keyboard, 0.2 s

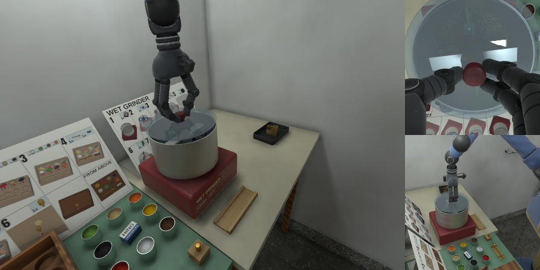R -88 221 520, 0 100 1, -77 1 -64, 22, tips 0 -23 176, 15 22 178, -15 22 177. Base. Camera 1303, -5 51 86, 100 9 0

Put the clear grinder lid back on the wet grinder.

> f5 x15
